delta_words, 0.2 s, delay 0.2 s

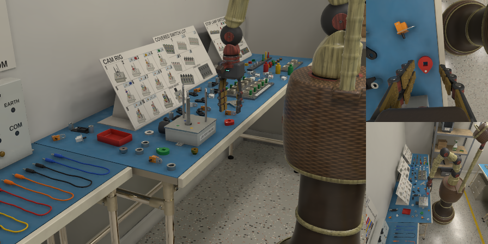R 173 545 1592, 1 100 0, 83 -1 -55, 52. Base. Camera 615, -1 35 93, 100 2 0

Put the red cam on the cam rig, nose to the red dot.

R left 3 down 14 away 1 tipaway 0 B500500500
